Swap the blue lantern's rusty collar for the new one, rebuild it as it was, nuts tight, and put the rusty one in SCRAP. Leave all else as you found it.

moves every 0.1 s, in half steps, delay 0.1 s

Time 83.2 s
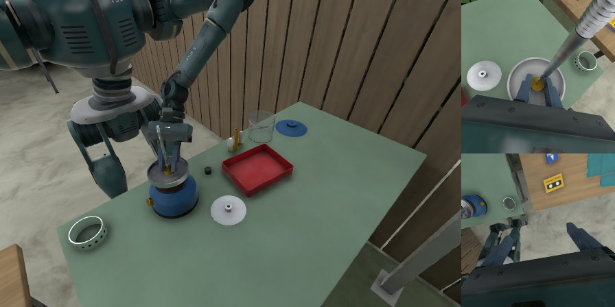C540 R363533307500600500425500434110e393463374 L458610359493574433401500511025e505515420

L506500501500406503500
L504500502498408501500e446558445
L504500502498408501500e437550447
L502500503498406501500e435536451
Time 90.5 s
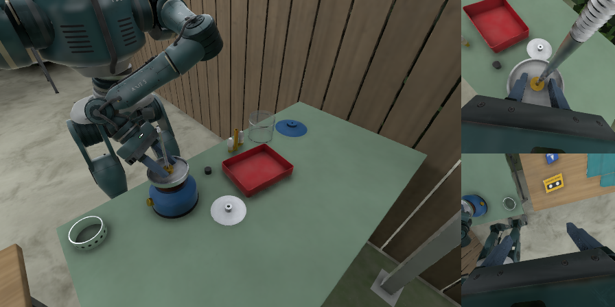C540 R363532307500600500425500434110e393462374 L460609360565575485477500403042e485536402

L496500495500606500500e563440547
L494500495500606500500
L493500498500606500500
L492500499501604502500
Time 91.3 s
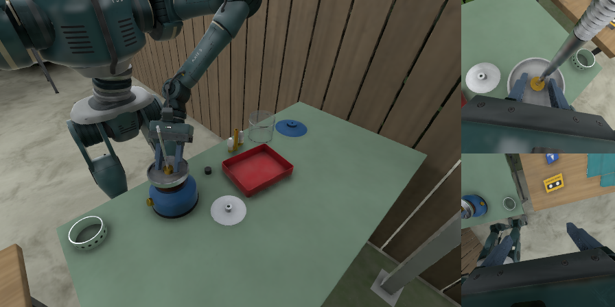C540 R363532307500600500425500434110e393463374 L458609359483574435403500525042e509516426

L492500506501606502500
L493500508500606500500e490516480
L492498509501606502500e491552472
L496500511503596500500e490566470
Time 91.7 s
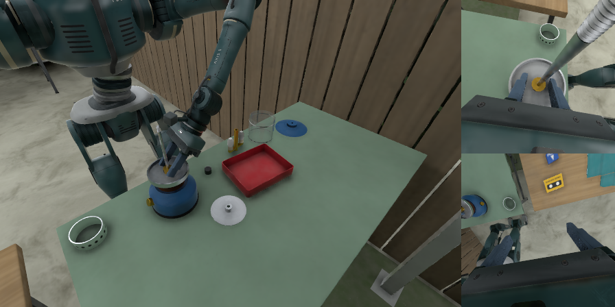C540 R363533307500600500425500434110e393463374 L457609359443574464449501586042e509515426

L502502509502578499500e482556466
L499500506500550500477e485536476
L497498502501522502500
hold
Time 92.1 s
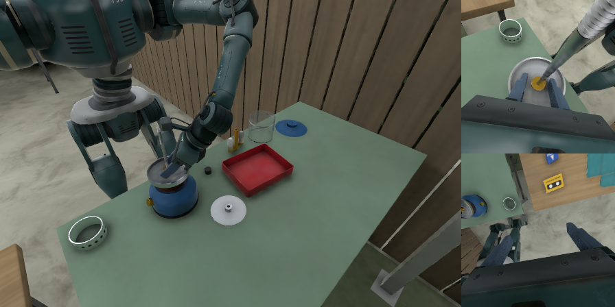C540 R363532307500600500425500434110e393463374 L456609360433574501503501600037e506526420

L500500500500500500500
hold
hold
L500500497500488500493
L499500496500468500500
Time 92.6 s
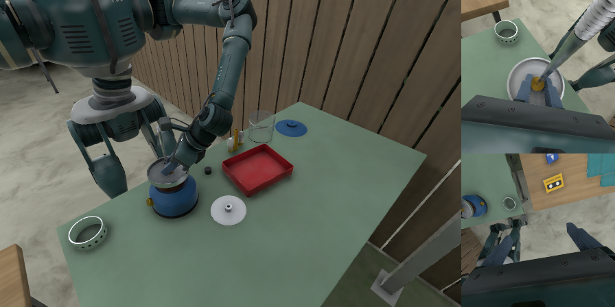C540 R363533307500600500425500434110e393463374 L456609361433574504506500600025e506527420

L499500496500444500500
L500500493500422500504
L501502492500410500500
L501500492500406500500
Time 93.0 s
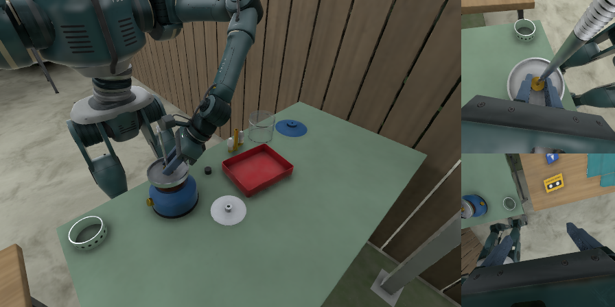C540 R363532307500600500425500434110e393463374 L456609360436574479469500595025e511522427

L502500493500406500500
L502500493501406502500
L502500493501408502500
L504500495501408502500e471504459
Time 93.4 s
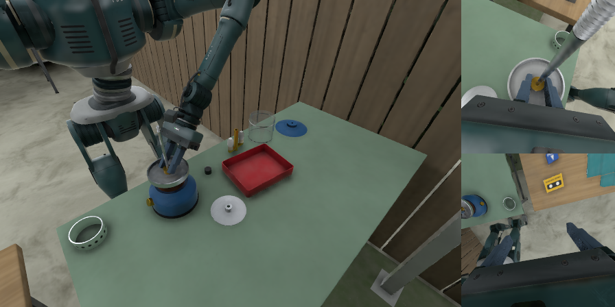C540 R363532307500600500425500434110e393463374 L457609359460574446420500560025e508511427

L504500495501408502500e490552470
L505500496500408500500e502588476
L504502499500406500500
L506502501501406502500
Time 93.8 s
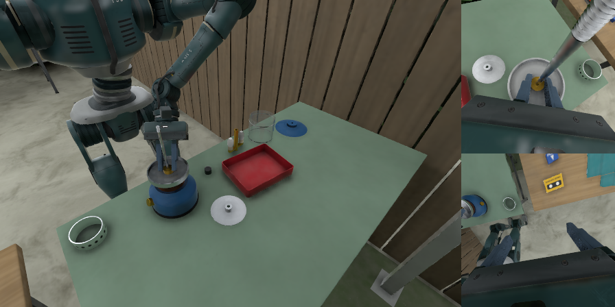C540 R363532307500600500425500434110e393463374 L459609359509574433401500487025e504519419

L506502501500406503500e445558444
L504502502498406501500
L504502502498408501500e437544453
L502502503498408501500
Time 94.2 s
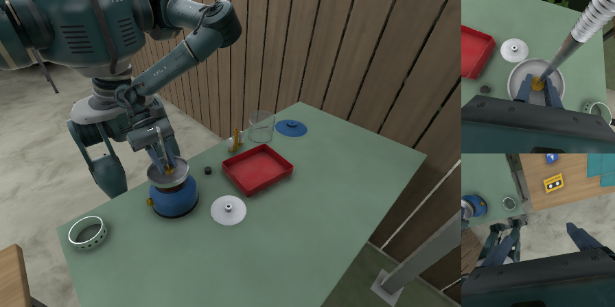C540 R363533307500600500425500434110e393463374 L460609360545575451426500433025e494532408

L501502504500416500500e447538470
L501502504500432500500
L500502503500456500500
L498502501500480500500
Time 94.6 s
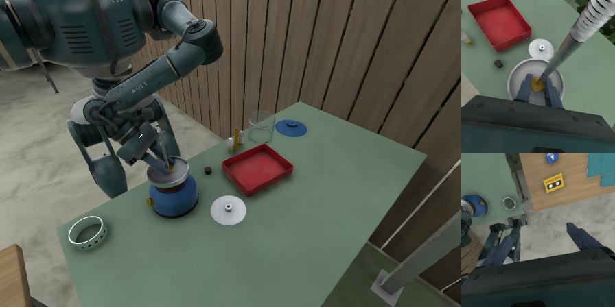C540 R363533307500600500425500434110e393463374 L460609361566575491486500401025e483540402

hold
hold
hold
L499502498500502500517
hold
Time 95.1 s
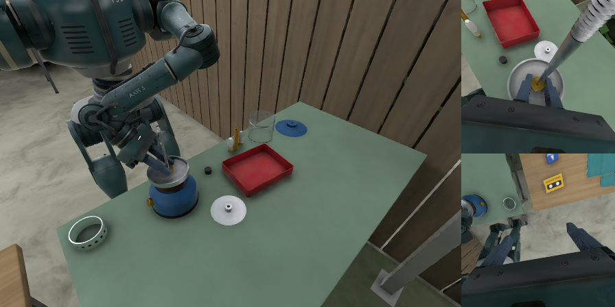C540 R363532307500600500425500434110e393463374 L460609361567575497495500400025e482541401

hold
L500500500
hold
hold
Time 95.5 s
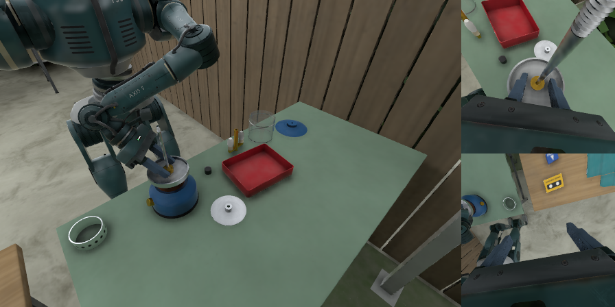C540 R363533307500600500425500434110e393463374 L460609361567575497494500400042e482542401

L502500499498512501500
L500500497498536501500
L501500494500562500500e534462515
L500498493500586500500
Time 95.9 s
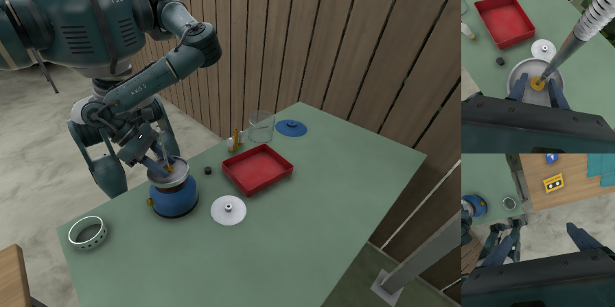C540 R363533307500600500425500434110e393463374 L460609361565575488483500401042e484540402

L497500492500600500500
L495500496500604500500e563442547
L495500496500604500500
L493500498501606502500
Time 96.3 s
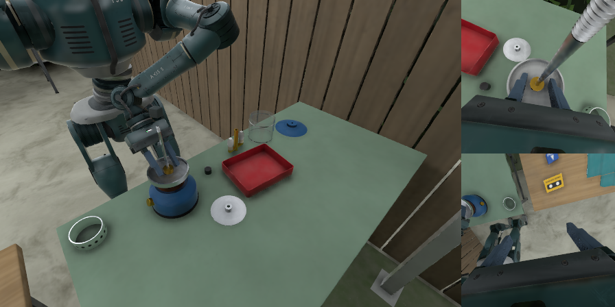C540 R363533307500600500425500434110e393463374 L460609359544574449424500435042e495529409

L490502497501606502500e579474591
L492500499500606500500
L492500499498606501500
L493500500498602501500
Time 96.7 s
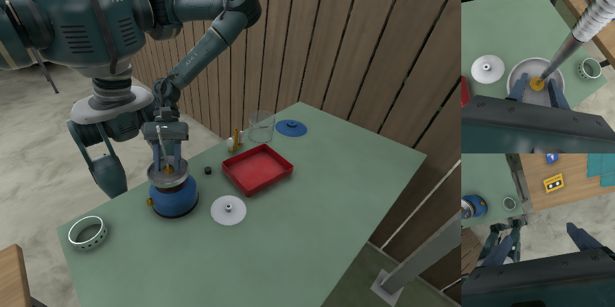C540 R363532307500600500425500434110e393463374 L458609359496574433400500507042e510521426

L493500500501602502500
L492498503501604502500
L492498506501606502500e475498464
L492498509501606502500e485536466
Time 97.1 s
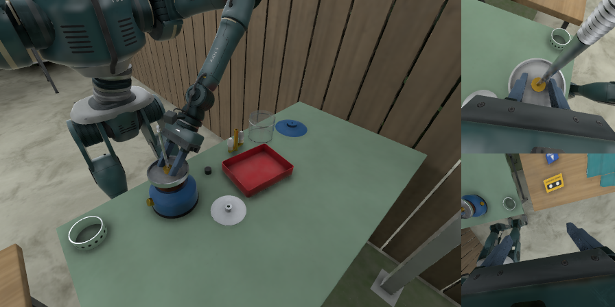C540 R363532307500600500425500434110e393463374 L457609359451574454432501573042e509513427

L496500511501598502500e490560470
L499502508500580500500e491566474
L499502506500552500477e494552485
L500500503502524499500
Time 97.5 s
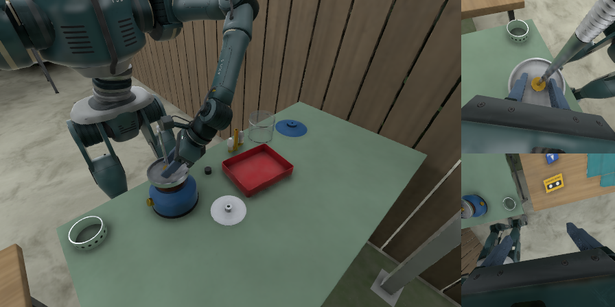C540 R363533307500600500425500434110e393463374 L456609360433574496495501600042e506523421

hold
hold
hold
hold
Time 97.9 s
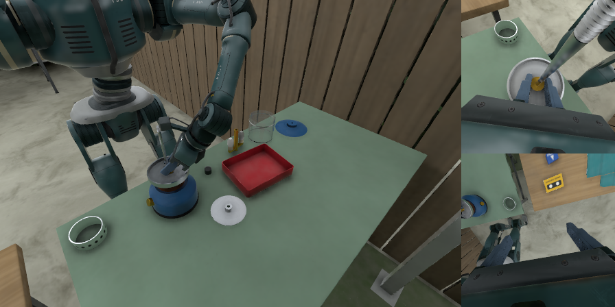C540 R363532307500600500425500434110e393463374 L456609361433574504506500600025e505526419

L500500497498490501493e512504516
L499500496498470501500e527504535
L501500494500446500500
L500500493500424500504
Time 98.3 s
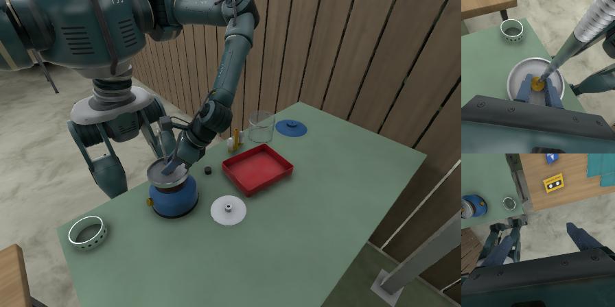C540 R363533307500600500425500434110e393463374 L456609361433574494491500600025e508527422

L501500492500410500500
L501500492500406500500
L501500492500408500500
L502500493501406502500
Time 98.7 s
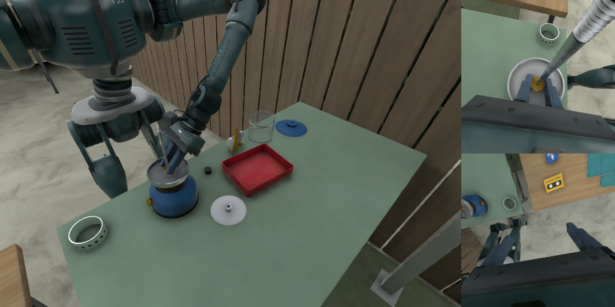C540 R363532307500600500425500434110e393464374 L457609359450574455433500574025e512517430

L502500493501406502500e455462451
L504500495498408501500e468500454
L504500495498408501500e490544467
L505500496500408500500e501582474
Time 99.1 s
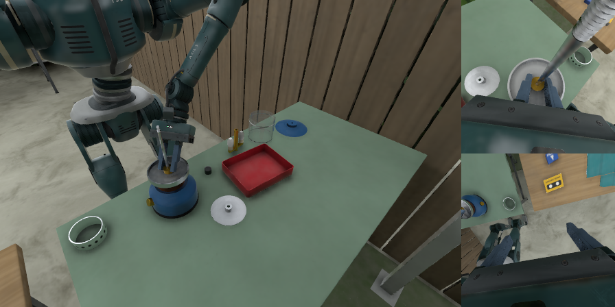C540 R363532307500600500425500434110e393463374 L458609359485574434403500523025e504510422

L504500499501408502500e494602472
L506502501501408502500
L506502501500406503500e449566446
L504502502498404501500
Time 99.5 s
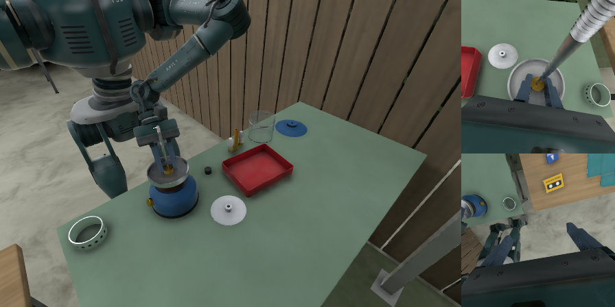C540 R363533307500600500425500434110e393463374 L459609359534574443414500449025e501527414

L502502503500406500500e439548453
L502502503498406501500e439536459
L501500504498416501500
L500500503500430500500
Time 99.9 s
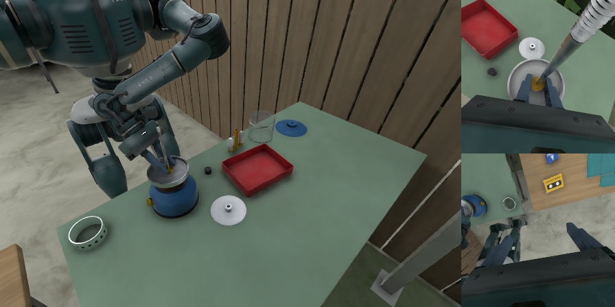C540 R363533307500600500425500434110e393463374 L460609360563574478467500406025e488536404

L500500503498454501500
L498500501498478501500
hold
hold
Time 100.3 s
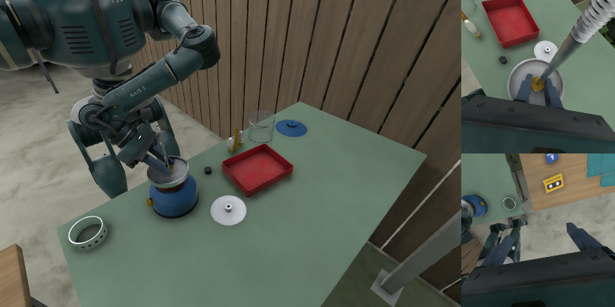C540 R363533307500600500425500434110e393463374 L460609361567575497495500400025e482542401

L499500498500502500517
hold
hold
hold
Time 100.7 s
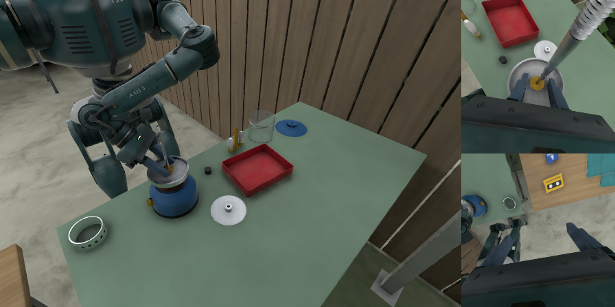C540 R363532307500600500425500434110e393463374 L460609361567575496494500400042e482542401

L500500500500502500500
L500500500500520500500
L500500497500546500500e526474511
L501500494498574501500
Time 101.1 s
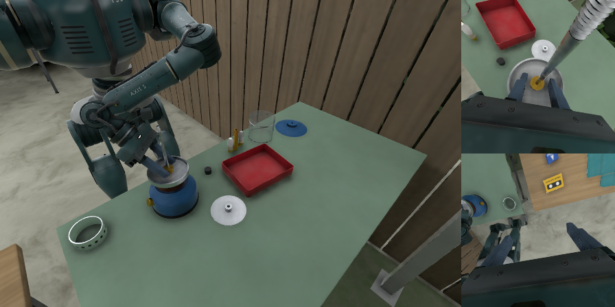C540 R363533307500600500425500434110e393463374 L460609361566575490484500401042e483541402

L500500493498594501500e553448530
L496500495500602500500
L494500495500606500500e564440552
L492502496500604500500e567442562
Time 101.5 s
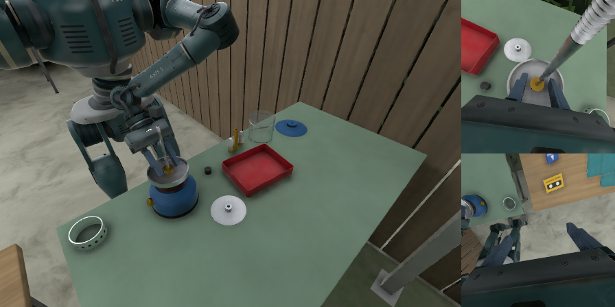C540 R363533307500600500425500434110e393463374 L460609359544574450425500434042e494531408

L492500499501604502500e575468583
L492500499501606502500e578482597
L494500499500606500500
L494500499500604500500
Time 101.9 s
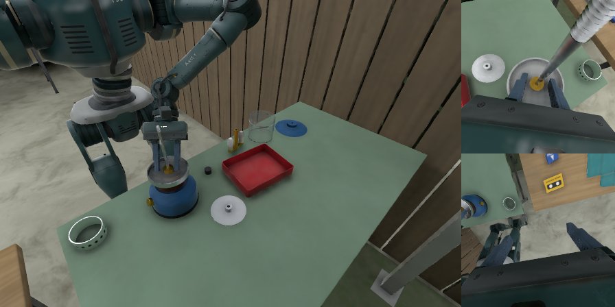C540 R363532307500600500425500434110e393463374 L458609359497574433400500504042e509523424

L492498499498602501500
L491500502500604503500
L494500505501606502500e472476466
L493498508501606502500e474508459
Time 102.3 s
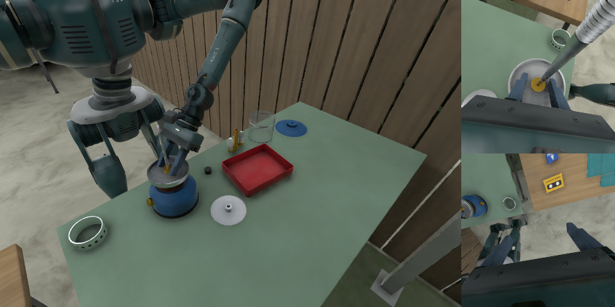C540 R363532307500600500425500434110e393463374 L457609359452574453431501572042e510514429

L493500510501604502500e485546464
L494500509501590502500e491564472
L500502507502570499477e490562477
L501500504502542499500e492540486
